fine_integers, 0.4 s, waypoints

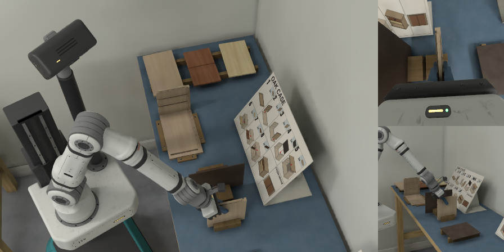R 406 429 127, 20 54 -82, 94 -34 0, 12. Base. Camera 1023 -39 1680, -51 29 -81, 54 84 -4
40615,42885,12659,-22128,-15562,-7024,1191,0,0,0

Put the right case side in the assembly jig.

42038,44136,28138,-22025,-15481,-7099,0,3,0,-1
